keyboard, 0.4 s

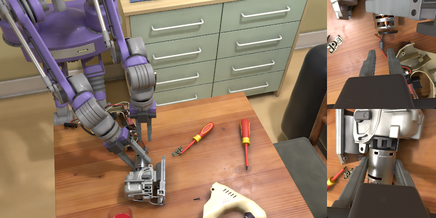R -86 928 621, 54 83 -16, -84 54 -3, 44. L -74 898 700, 0 99 -14, -100 0 -3, 20. Camera 965, -1 74 68, 100 1 0

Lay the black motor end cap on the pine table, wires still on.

R> x10 L> f28 s3
